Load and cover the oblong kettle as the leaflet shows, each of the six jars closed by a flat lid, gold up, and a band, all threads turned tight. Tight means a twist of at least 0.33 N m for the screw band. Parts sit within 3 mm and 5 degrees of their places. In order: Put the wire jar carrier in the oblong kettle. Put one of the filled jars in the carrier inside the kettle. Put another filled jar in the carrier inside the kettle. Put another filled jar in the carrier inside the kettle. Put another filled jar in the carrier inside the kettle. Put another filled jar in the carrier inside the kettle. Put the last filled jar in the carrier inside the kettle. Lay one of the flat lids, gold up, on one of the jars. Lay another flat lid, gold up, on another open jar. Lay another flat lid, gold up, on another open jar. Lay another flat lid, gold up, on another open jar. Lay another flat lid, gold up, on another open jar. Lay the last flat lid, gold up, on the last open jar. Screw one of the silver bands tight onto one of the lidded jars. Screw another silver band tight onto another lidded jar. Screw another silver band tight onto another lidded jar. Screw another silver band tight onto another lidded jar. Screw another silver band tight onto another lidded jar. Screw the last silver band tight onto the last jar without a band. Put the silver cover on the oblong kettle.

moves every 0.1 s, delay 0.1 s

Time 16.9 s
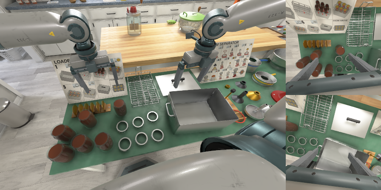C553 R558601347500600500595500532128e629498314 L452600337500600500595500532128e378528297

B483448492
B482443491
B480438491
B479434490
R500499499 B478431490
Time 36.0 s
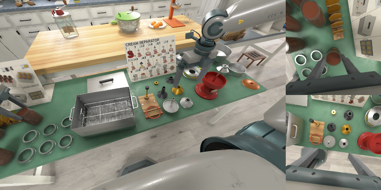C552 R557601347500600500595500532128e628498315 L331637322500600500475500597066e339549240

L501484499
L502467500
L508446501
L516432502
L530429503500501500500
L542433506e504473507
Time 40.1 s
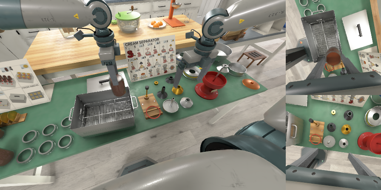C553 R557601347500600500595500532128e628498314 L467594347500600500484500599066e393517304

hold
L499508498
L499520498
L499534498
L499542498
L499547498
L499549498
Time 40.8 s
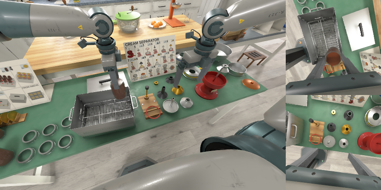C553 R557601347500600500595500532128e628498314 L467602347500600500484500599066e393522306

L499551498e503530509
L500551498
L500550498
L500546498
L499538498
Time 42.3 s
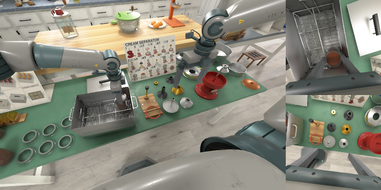C553 R557601347500600500595500532128e627498314 L467635347500600500484500599066e394542310

hold
L499487499
L499464499
L488451493
L468453482e468469477
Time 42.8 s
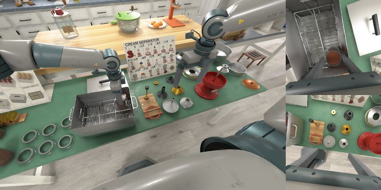C553 R557601347500600500595500532128e627498314 L467632346500600500484500599074e394540310

L447467470e450476465
L432479464e440484456
L427487460e437491450
L425491459e438495445
L425493459
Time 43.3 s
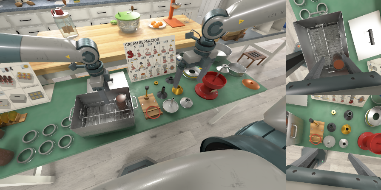C553 R557601347500600500595500532128e627498315 L449619337500600501484499599074e376531297

L425494459
L425495459499500500511
L425495458e450504428
L425496458499500501505e454505425
L425496458e459505422
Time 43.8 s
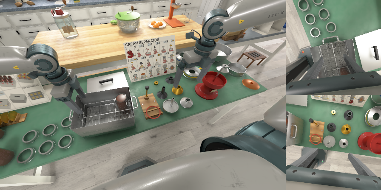C553 R557601347500600500595500532128e628498315 L421617322501600501484500599085e354531272

L425496459e464511421
L425497459e469512419
L425497459e475515420
L425497459e480517420
L426498459e485518421
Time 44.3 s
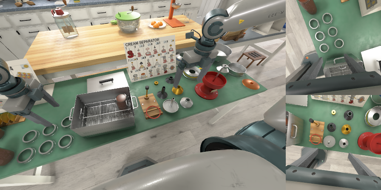C552 R557601347500600500595500532128e628498315 L392616307500600500484500599090e340535241

L426498459e490520424
L426498459e495518428
L426499459
L426499459
L426499460
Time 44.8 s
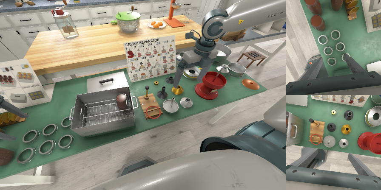C552 R557601347500600500595500532128e628498315 L364615292500600500484500599090e336542211

L425500460
L425501459500500501500
L429506461
L437513465
L452521473
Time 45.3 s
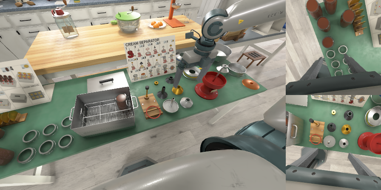C552 R557601347500600500595500532128e628498315 L336616277501600500484500599090e339550191

L470529484
L486528492
L495520497
hold
hold
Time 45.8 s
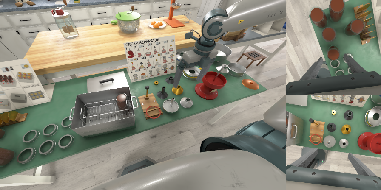C552 R557601348500600500595500532128e628498315 L323625270500600500484500599090e340552186

L501500499500500500500
hold
hold
L500511500
L499523500
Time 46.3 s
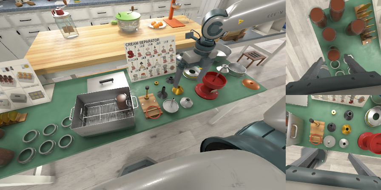C552 R557601347500600500595500532128e628498315 L323626270500600500484500599090e340552186

L499532499
L500531499
L501522499
hold
hold
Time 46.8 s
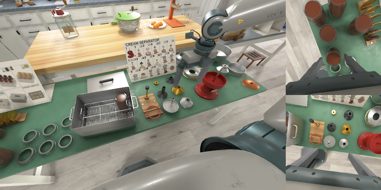C552 R557601347500600500595500532128e628498315 L323637270500600500484500599090e340553188

L501500499
hold
L500499499500500500460
L501499499500500500460
L501499500500500500460
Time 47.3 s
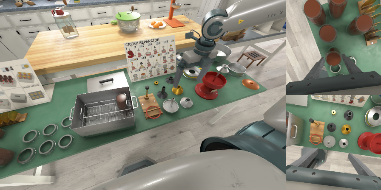C552 R557601347500600500595500532128e628498315 L323637270500600500484500599066e340553188

L501499499500500500490
L501499499500500500490
L501499499500500500490
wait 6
L502499500
hold
hold
L502484500
L504467500
L513449504
L527439509501499501500
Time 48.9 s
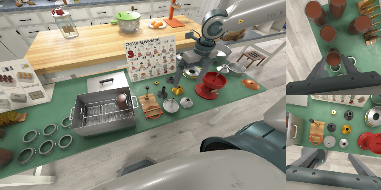C552 R557601347500600500595500532128e628498315 L324633270501600499484501599066e340552188

L543439514
L555444519
L563453522501499500500
Re498500502 L568460523e494484528
L571465523500498499500
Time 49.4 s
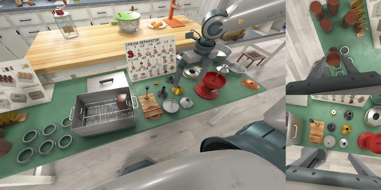C552 R557601347500600500595500532128e628498315 L340614276500600500483500599066e339550190

L573468524
L575470524
L575473524500499500500
L575475525e499469556
L576476525501499500500e502466560
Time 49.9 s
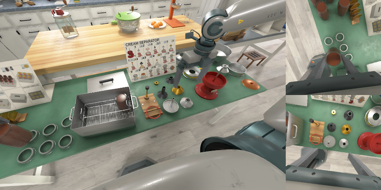C552 R557601347500600500595500532128e628498315 L367603286500600500481500598066e337543204

L576478525e506464565
L576479525500498500500e510464570
L576481525e515464574
L577482525e520464576
L577483525500499499500e527465577
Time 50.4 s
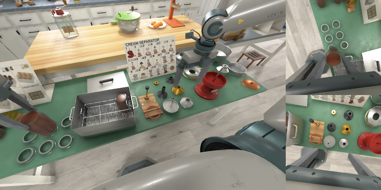C552 R557601347500600500595500532128e628498315 L395596295499600500479500598066e339530229

L577484525501499499500e533467577
L577485525e539467576
L577486525501498500500e544469576
L577487525e550471574
L578488526e554474572
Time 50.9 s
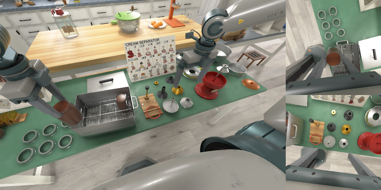C553 R557601347500600500595500532128e628498315 L423592305499600500478500597066e350517257

L578490525500499499500e559477568
L578492526e561480564
L577494525500499499500e564485560
L577498525e566489556
L574506524501498500500e567496553
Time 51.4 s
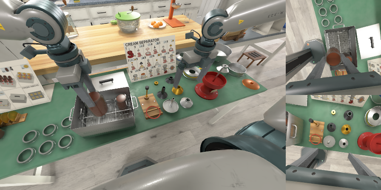C553 R557601347500600500595500532128e628498315 L452589315500600499476501597066e372508283

L569513522e563502547
L550512515e547505534
L529507509e526505519
Le510503508
hold
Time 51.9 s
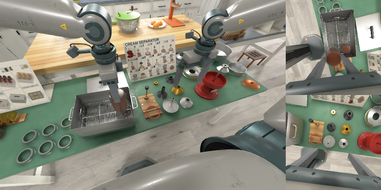C553 R557601347500600500595500532128e627498314 L472594322499600500475500597066e392507299

hold
hold
L499508499
L498520498
L497534498e499521509
